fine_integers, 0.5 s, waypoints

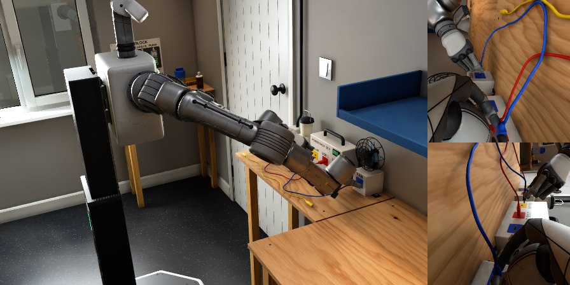R 754 -354 46, 77 0 -64, 0 100 0, 0, tips 18 41 122, 21 63 124, 7 48 67, -11 47 60. L 724 -102 60, 71 0 -71, 0 100 0, 3, tips 18 -38 122, 18 -66 124, 7 -48 67, -12 -47 60. Camera -212 -1528 845, 32 87 -38, 93 -37 -7
75430,-35372,4559,-69,22679,-29,0,1801,4056,12221,2060,6251,12379,700,4846,6746,-1082,4693,5960,72441,-10159,6043,39,23553,33,270,1766,-3814,12180,1835,-6565,12374,734,-4842,6713,-1159,-4736,6007

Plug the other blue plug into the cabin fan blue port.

76396,-35296,4457,392,22554,-108,0,2203,5954,11307,2262,4448,11373,698,4844,6755,-1083,4696,5953,72401,-10175,6071,43,23556,33,0,1865,-5113,11685,2041,-5326,11769,731,-4866,6683,-1113,-4689,5951
